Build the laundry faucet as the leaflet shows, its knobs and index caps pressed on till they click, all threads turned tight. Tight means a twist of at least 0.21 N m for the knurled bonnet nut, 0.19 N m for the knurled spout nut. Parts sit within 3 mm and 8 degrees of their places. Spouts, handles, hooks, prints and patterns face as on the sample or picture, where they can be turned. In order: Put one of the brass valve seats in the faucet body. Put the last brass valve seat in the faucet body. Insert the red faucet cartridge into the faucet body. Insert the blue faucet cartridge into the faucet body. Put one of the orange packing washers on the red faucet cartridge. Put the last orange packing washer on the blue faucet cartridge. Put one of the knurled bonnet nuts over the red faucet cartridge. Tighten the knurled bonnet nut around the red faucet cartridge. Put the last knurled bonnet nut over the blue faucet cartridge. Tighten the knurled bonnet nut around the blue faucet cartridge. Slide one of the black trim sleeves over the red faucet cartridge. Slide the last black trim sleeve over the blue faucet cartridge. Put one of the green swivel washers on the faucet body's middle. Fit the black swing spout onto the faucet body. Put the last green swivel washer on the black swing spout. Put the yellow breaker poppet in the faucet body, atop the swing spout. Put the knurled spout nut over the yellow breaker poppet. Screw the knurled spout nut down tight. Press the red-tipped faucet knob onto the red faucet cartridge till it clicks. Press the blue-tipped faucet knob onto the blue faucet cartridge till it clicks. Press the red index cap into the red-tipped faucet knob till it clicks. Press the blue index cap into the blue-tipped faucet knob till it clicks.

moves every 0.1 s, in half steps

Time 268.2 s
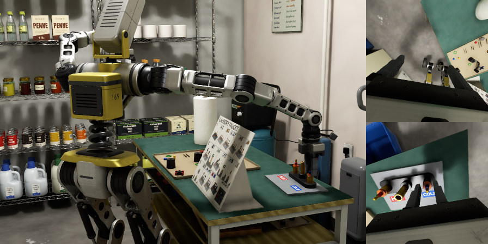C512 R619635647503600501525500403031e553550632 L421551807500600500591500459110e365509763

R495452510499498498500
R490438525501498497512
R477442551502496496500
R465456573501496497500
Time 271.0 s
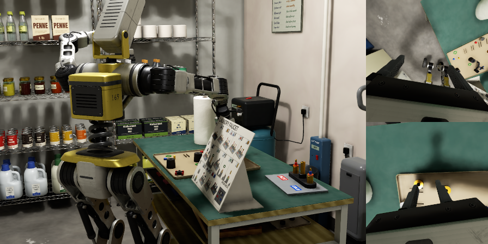C512 R553635776523597512548500412043e532558701 L421551807500600500591500459110e365509763

R483534538
R493528519502498499500
R500520507
R501512502
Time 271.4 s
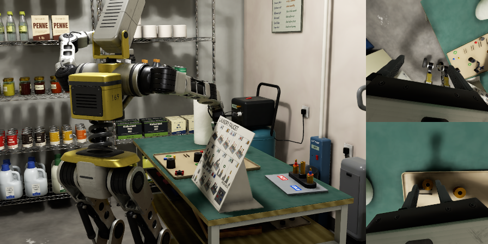C512 R551641781524596513550500413043e523564708 L421551806500600500591500459110e365509763

R500506500
R502504499
hold
R500502500
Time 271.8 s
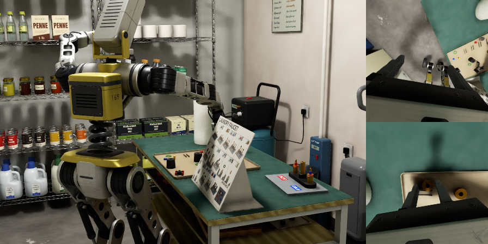C512 R551642781524596514550500413043e522564708 L421551806500600500591500459110e365509763

hold
hold
hold
R500510500
R500518500
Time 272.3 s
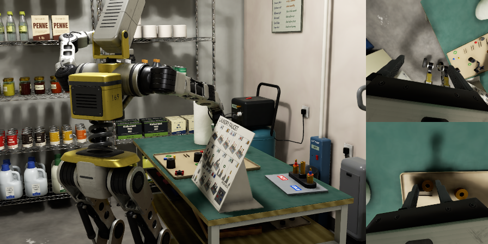C512 R551644781524596514550500413043e522565708 L421551806500600500591500459110e365509763

R498522501
R500518500
R500512500
hold
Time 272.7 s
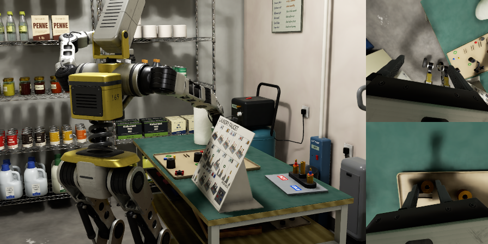C512 R551647781524596514550500413043e517568710 L421551806500600500591500459110e365509763

hold
R498498501500500500460
R500498500500500500460
R500500500500500500471
hold
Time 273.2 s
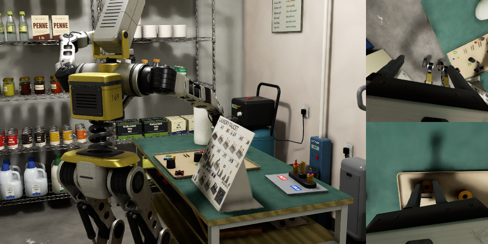C512 R551647781524596513550500413029e517568710 L421551806500600500591500459110e365509763

hold
hold
R500486500
R501470497
R509456488500496500500
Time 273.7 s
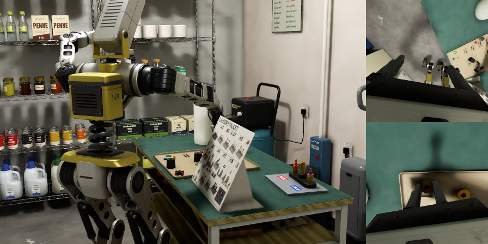C512 R551644781524596514550500413029e521565708 L421551807500600500591500459110e365509763

R517452471500492500500
R530452449500486500500e583450433
R541456428500480500500
R546462418498474501500
